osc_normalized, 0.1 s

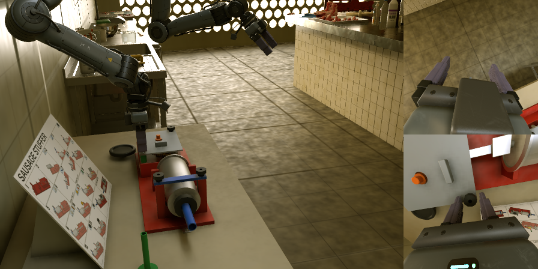R 150 -298 125, 0 0 -100, 50 -87 0, 40. L 466 275 347, 64 6 -77, -3 -99 -10, 94. Base. Camera 748 -1402 643, -31 88 -37, 95 32 -4

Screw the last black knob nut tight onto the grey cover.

[0.000, 0.000, 0.000, 0.000, 0.000, 0.000, 0.66, 0.000, 0.000, 0.000, 0.000, 0.000, 0.000, -1.00, 0.000, 0.000, 0.000]
